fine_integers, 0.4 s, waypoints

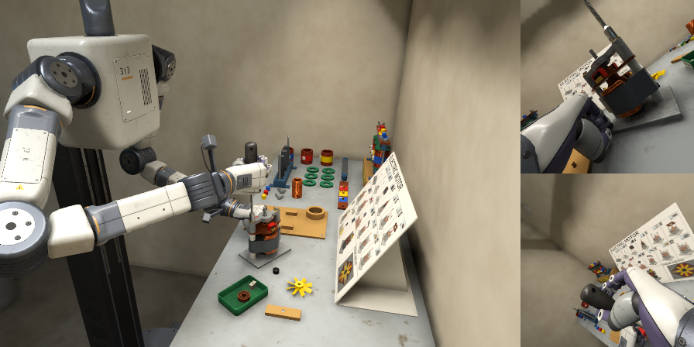R 442 -19 312, -22 97 -9, 98 21 -6, 25, tips 16 24 125, 25 63 126, 7 64 126, -10 43 56, -22 41 51. L 463 91 16, 63 -11 -77, -76 13 -64, 0, tips 21 -44 80, 17 -51 125, 6 -44 74, -10 -41 66, -22 -39 60. Base. Camera 668 -846 644, -22 89 -39, 97 24 -1
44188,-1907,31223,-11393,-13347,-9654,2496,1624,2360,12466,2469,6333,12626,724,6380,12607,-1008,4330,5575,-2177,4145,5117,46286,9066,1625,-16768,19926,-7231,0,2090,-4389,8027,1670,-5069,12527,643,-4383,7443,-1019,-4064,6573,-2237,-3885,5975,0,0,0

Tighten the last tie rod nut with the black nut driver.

44054,-1757,31341,-12109,-12961,-10412,999,1964,6958,10363,2063,4257,11842,477,3878,11292,-1021,4356,5550,-2135,4144,5121,46378,9335,-103,-16928,20117,-6898,0,2096,-4399,8013,1663,-4812,12341,645,-4382,7435,-1017,-4064,6563,-2244,-3854,5923,0,-1,2
